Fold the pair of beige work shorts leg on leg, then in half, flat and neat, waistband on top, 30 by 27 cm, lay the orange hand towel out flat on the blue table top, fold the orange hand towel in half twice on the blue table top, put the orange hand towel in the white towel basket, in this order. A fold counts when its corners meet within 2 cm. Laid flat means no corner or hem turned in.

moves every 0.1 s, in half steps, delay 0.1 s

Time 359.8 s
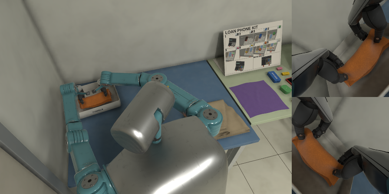C548 R423728468500600500452500588017t517528625i521561626m504561626e504673424 L390727456500600500521500402018t514475625i522442626m504442626e413693364

R494504513 L494504513
R495504511 L497504512
R496504509 L498504508
hold
L499500502
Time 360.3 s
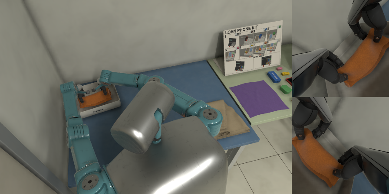C548 R421729471500600500452500588017t517529625i521561626m504561626e500674420 L389729459500600500521500402018t514475625i522442626m504442625e414688367

hold
hold
hold
R502500496 L500500496
R503500493 L502502492
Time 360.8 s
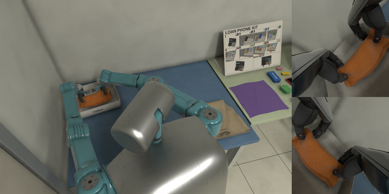C548 R421729471500600500452500588017t517529625i521561626m504561626e500674421 L389728459500600500521500402018t514475625i522442626m504442625e414687367

R505500489 L503502488
R504500486 L506500487
R507502485 L507502485
R506504483 L506504483
R508506484 L507506481
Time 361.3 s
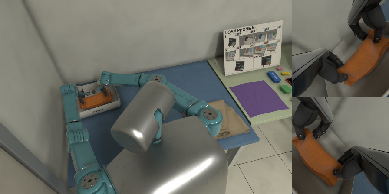C548 R422729468500600500452500588017t517529625i521561626m504561626e504674424 L390729456500600500521500402018t514475625i522442626m504442625e413693364

R507506481 L506506483
R508508484 L507506485
R506508487 L504506486
R505508489 L503508488
R504506491 L504506491
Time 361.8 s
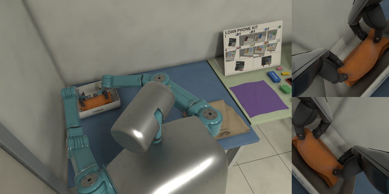C548 R424731464500600500452500588017t517529625i521561626m504561626e507674426 L391730452500600500521500402018t514475625i522442626m504442625e412700361

L503504495
L501502498
hold
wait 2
R498496499
R499490497
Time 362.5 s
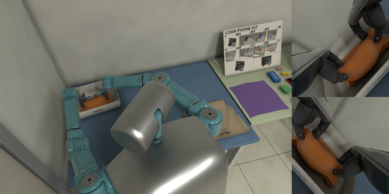C548 R424731463500600500452500588017t516529625i521561626m504561626e508675427 L392731451500600500521500402018t514475625i522442626m504442625e411702359

R501486498
R501484498
R501484498
R501484498
R501484498
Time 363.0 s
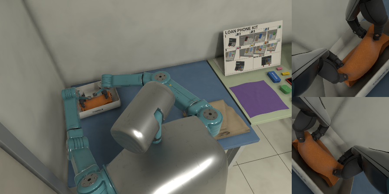C548 R424727462500600500452500588017t516529625i521561626m504561626e509673428 L392731451500600500521500402018t514475625i522442626m504442625e411702359

R502484496
R502484496
R503488499
R502494501
hold
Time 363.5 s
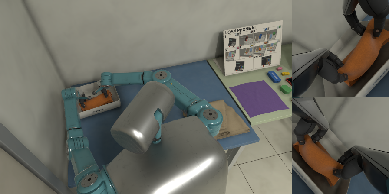C548 R425724462500600500452500588017t516529625i521561626m504561626e509671428 L392731451500600500521500402018t514475625i522442626m504442625e411702359

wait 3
R498500504 L499502502
R498500508 L497502505
R497500512 L496500509
R496500514 L496502509
R494500513 L496502509
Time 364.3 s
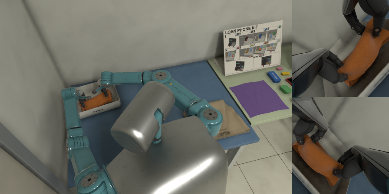C548 R424724464500600500452500588017t516529625i521561626m504561626e508671427 L391731452500600500521500402017t514475625i522442626m504442625e412700361

R493500515 L495502511
R494500517 L494500513
R494500517 L494502513
R494498517 L495502511
R494498517 L495502511
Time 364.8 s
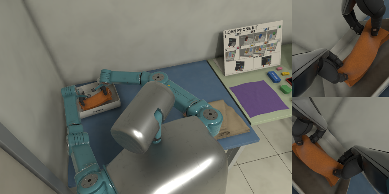C548 R423724468500600500452500588017t516529625i521561626m504561626e504672424 L390731455500600500521500402017t514475625i522442626m504442625e413696363

R495500515 L495502511
R496500514 L495502511
R495500511 L496502509
R496498509 L497500507
hold
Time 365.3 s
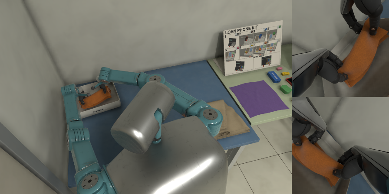C548 R421724471500600500452500588017t516529625i521561626m504561626e501672422 L389732458500600500521500402017t515475625i522442626m504443625e414692366

R499500502
hold
hold
hold
R500504500
R501508498
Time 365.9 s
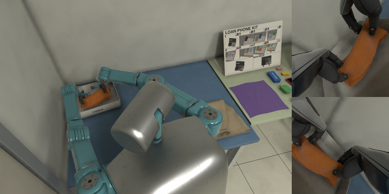C548 R421724471500600500452500588017t516529625i521561626m504561626e500672421 L389732458500600500521500402017t515475625i522442626m504443625e414691366

R503512495
R503512493 L501500498
R505514489 L502500496
R504512486 L502502496
R507512485e516498514 L502502496
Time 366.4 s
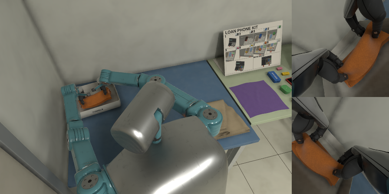C548 R422727469500600500452500588017t516529625i521561626m504561626e503674423 L389732457500600500521500402017t515475625i522442626m504443625e414692365

R506512483 L502502496
R507510485 L502502496
R504510486 L502502496
R504510491 L502502496
R502508490 L502502496
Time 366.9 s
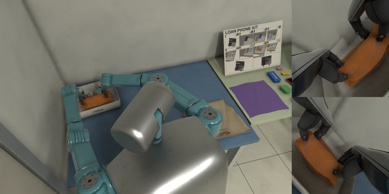C548 R423730466500600500452500588017t516529625i521561626m504561626e506674426 L390732456500600500521500402017t515474625i522442626m504443625e413694364

hold
R501502498
hold
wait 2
R498496504
R497494505
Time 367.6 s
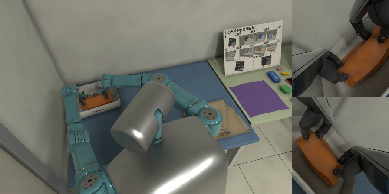C548 R424730465500600500452500588017t516529625i521561626m504561626e506674426 L390732456500600500521500402017t515474625i522442626m504443625e413695364

R496494509 L499500502
R495494511 L498500504
R494496513 L498500504
R495498515 L497500505
R495500515 L497500505
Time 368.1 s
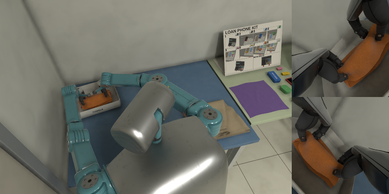C548 R423729468500600500452500588017t516529625i521561626m504561626e504674424 L390732457500600500521500402017t515474625i522442626m504443625e414693365

R494500513 L497500505
R495502511 L498502504
R496502509 L500502504
hold
R498500504
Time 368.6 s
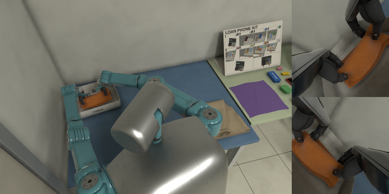C548 R421729471500600500452500588017t516529625i521561626m504561626e501675421 L389732458500600500521500402017t515474625i522442626m504443625e414691366

hold
R500500500
hold
hold
R499494497 L498500499
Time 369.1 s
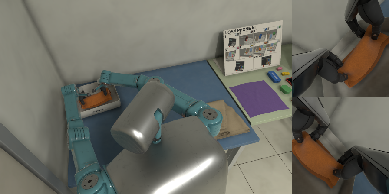C548 R421729471500600500452500588017t516529625i521561626m504561626e501675421 L389732458500600500521500402017t515474625i522442626m504443625e414691366

R500488496 L499500497
R502482492 L502498496
R503482493
R503482493 L503500497
R503484493 L503500497
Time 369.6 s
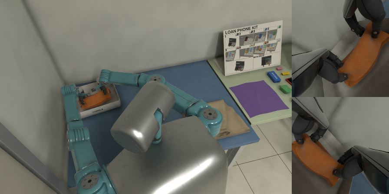C548 R422726470500600500452500588017t516529625i521561626m504561626e503673423 L389732458500600500521500402017t515474625i522442626m504443625e414693365

R504488495 L505498498
R509492500 L508498502
R514496502 L514498502
R517496501 L519498502
R520498505 L521498503
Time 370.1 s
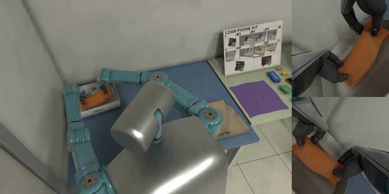C548 R424723469500600500452500588017t516529625i521561626m504561626e507671426 L392731457500600500522500402017t515474625i522442626m504443625e414694365

R520498505 L521500503
R520500505 L518500504
R517500506e518492513 L516500503
hold
R504498502
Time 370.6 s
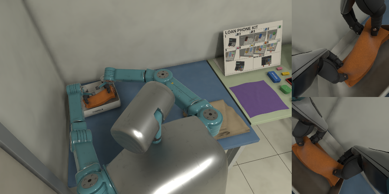C548 R429723470500600500452500588017t516529625i521561626m504561626e512670430 L397731458500600500521500402017t515474625i522442626m504443625e416696365

R500498500
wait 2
L500500500
R500502500
R500506500
R501510498
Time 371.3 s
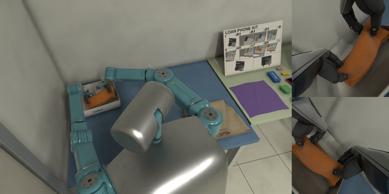C548 R429723470500600500452500588017t516529625i521561626m504561626e512671430 L397731458500600500521500402017t515474625i522442626m504443625e416696365

R501512498 L498502499
R502514496
R502514490 L497502497
R502512486 L498502495
R500510485 L498502495
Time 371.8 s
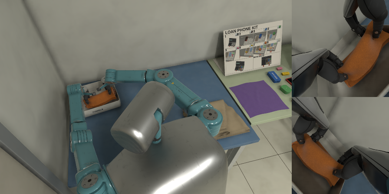C548 R429726469500600500452500588017t516529625i521561626m504561626e512672430 L396731458500600500521500402017t515474625i522442626m504443625e416696365

R497508488 L494502495
R491506491 L485502493
R483506494 L482504492
R478506494 L480504491
R478506496 L481504493
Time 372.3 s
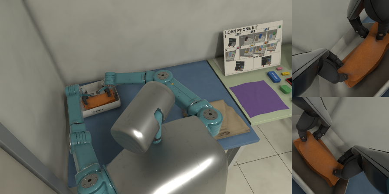C548 R427728466500600500452500588017t516529625i521561626m504561626e510673428 L393732456500600500522500402017t515474625i522442626m504443625e414697364

R479508497 L481502493
R482510496 L484502492
R484510497 L486504492
R486508498 L488504492
R487508499 L487504494
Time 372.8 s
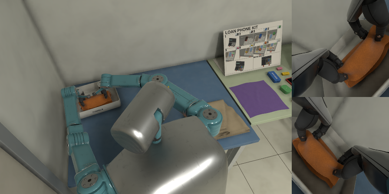C548 R422730465500600500452500588017t516529625i521561626m504561626e505675425 L389733454500600500521500402017t515474625i522442626m504443625e412697363

R489508499 L489504495
R491506500 L491504496
R492506498 L493502497
hold
hold
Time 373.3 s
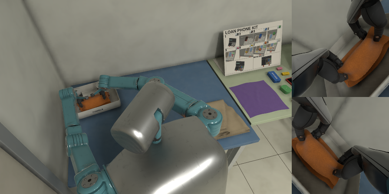C548 R420732465500600500452500588017t516529625i521560626m504561626e501676421 L387733453500600500521500402017t515474625i522442626m504443625e411697362

hold
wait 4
R498500504502500501500 L498502504502500501500
R497500505 L497502505
R496500509504500502500 L497502507504500502500
R495498511505500503500 L495502511505500503500
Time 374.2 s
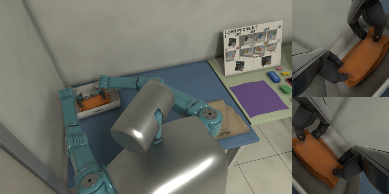C548 R419732466500600501452499588017t516529625i521560626m504561626e501676421 L387733454500600501521501402017t515474625i522442626m504443625e411697362

R495498511505500503500 L497502512505500503500
R496498514505500503500 L496500514505500503500
R496500514505500503500 L495502511507500503500
R496500514507500503500 L495502511507500503500
R494500513508500502500 L495502511508500502500
